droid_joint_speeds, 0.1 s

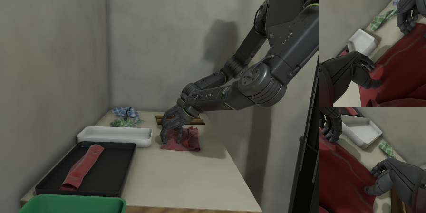R joints 16 36 -50 86 8 -43 52, 484 -201 12, 1 3 -100, 100 4 1, 36, tips 12 15 105, 18 64 105, 3 64 105, -11 64 102, -23 66 92. L joints 33 7 -76 69 -2 -57 75, 477 -48 13, 0 -4 -100, -100 9 0, 36, tips 12 -14 105, 18 -63 105, 3 -63 105, -11 -64 102, -23 -66 92. Torso joints 934. Base. Camera 483 853 373, 5 -97 -24, -100 -6 2

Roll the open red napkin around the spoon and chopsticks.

[-0.03, 0.02, 0.01, 0.05, -0.01, -0.02, 0.02, 0.73, 0.001, 0.069, -0.020, 0.000, -0.033, -0.010, 0.000, -0.011, -0.011, 0.000, 0.000, 0.000, 0.000, 0.000, 0.000, 0.00, 0.05, 0.01, 0.09, 0.02, -0.04, -0.02, 0.77, 0.001, -0.079, -0.029, 0.000, 0.043, -0.010, 0.000, 0.023, -0.008, 0.000, 0.000, 0.000, 0.000, 0.000, 0.000, 0.000, 0.000, 0.000, 0.00]
